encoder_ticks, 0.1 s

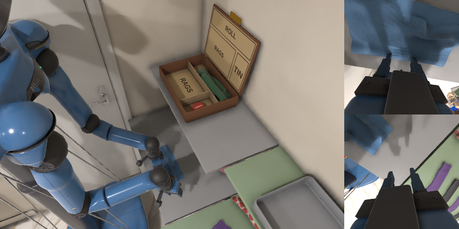R joints 4 -11 111 1 -85 -59, 423 -233 112, 26 1 -97, 79 -58 21, 45. L joints -37 7 76 0 -83 39, 392 -18 16, -1 0 -100, 4 -100 0, 54. Torso joints 767. Base. Camera 303 -669 1196, 20 63 -75, 93 -36 -5
2090,1921,3313,2062,1081,1382,45,1631,2126,2913,2052,1104,2493,54,767,0,0,2048

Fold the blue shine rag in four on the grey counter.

2090,1921,3313,2062,1081,1382,45,1631,2126,2909,2052,1107,2492,44,767,0,0,2048
